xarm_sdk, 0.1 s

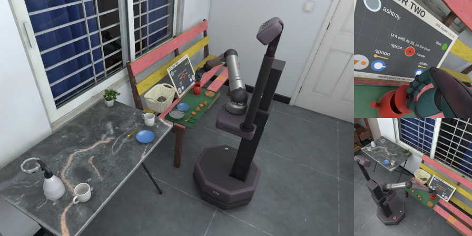R 549 -507 649, 0 0 -100, 87 -50 0, 8, tips 15 35 124, 23 59 125, 6 57 126, -10 43 56, -22 42 50. Base. Camera -159 1415 1771, 33 -71 -62, -88 -47 7
arm.set_servo_cartesian([548.8, -507.1, 648.9, 179.9, -0.1, 60.1])
arm.set_gripper_position(73)
arm.move_thumb(15.5, 34.7, 124.1)
arm.move_index(23.4, 58.9, 125.0)
arm.move_middle(6.4, 56.9, 125.5)
arm.move_ring(-10.0, 43.3, 55.7)
arm.move_little(-21.9, 41.9, 50.5)
base.move(0.0, 0.0, 0.0)

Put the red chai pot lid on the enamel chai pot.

arm.set_servo_cartesian([545.9, -506.9, 626.7, 180.2, 0.4, 60.1])
arm.set_gripper_position(0)
arm.move_thumb(15.5, 44.6, 121.2)
arm.move_index(22.5, 54.0, 123.4)
arm.move_middle(5.6, 51.0, 123.4)
arm.move_ring(-10.1, 43.5, 55.6)
arm.move_little(-21.3, 41.1, 51.1)
